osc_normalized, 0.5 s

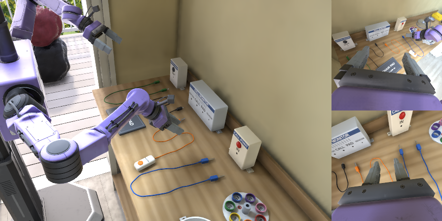R 570 -360 148, 71 -14 -69, -23 -97 -4, 40. L 447 29 341, 64 -58 -50, -67 -74 0, 94. Camera 180 -1058 852, 34 71 -62, 91 -42 2

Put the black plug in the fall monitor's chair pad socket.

[0.092, -0.093, -0.183, -0.020, 0.091, -0.098, 0.14, 0.000, 0.000, 0.000, 0.000, 0.000, 0.000, -1.00]
